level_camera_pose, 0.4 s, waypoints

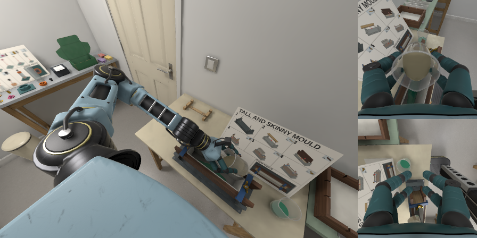R 449 397 -62, 0 100 0, -64 0 -77, 20, tips 19 -18 131, 19 18 131, -19 18 131, -19 -18 131. L 193 451 158, 78 57 -27, -33 1 -94, 55, tips 19 34 131, 19 -37 131, -19 -38 131, -19 34 131. Base. Head 39 51. Camera 1573, 0 78 63, 100 0 0
R612599234500600500436500423020t500500500i500500500m500500500r500500500 L548613290578557473467501406055t500500500i500500500m500500500r500500500 B500500500 E500500

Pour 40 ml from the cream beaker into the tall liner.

Rt500501500m500501500 L547614290587539470467501406041t500490499i500518497m500518497r500483496
